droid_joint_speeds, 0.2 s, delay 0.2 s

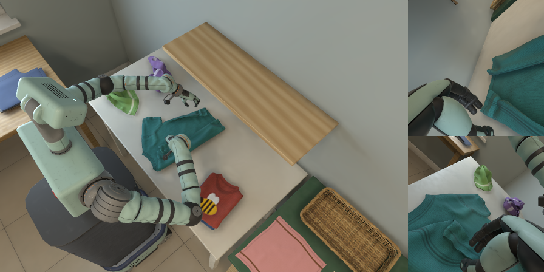R joints 44 40 -49 110 85 -75 6, 411 -46 67, 0 0 -100, 22 98 0, 22, tips 13 23 104, 17 57 105, 3 57 105. L joints 62 33 -52 65 76 -48 5, 647 91 69, 14 -5 -99, -71 69 -14, 30, tips 12 -18 105, 18 -60 105, 4 -61 105. Torso joints 253. Base. Camera 101 -643 1276, 34 39 -86, 76 -65 0

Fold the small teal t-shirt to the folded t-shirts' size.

[0.14, -0.40, -0.16, -0.08, -0.43, -0.11, 0.61, 0.70, 0.000, 0.000, 0.000, 0.000, 0.000, 0.000, 0.000, 0.000, 0.000, 0.04, -0.11, 0.06, -0.22, 0.46, -0.13, -1.01, 0.62, 0.000, 0.000, 0.000, 0.000, 0.000, 0.000, 0.000, 0.000, 0.000, 0.000, 0.000, 0.000, 0.00]
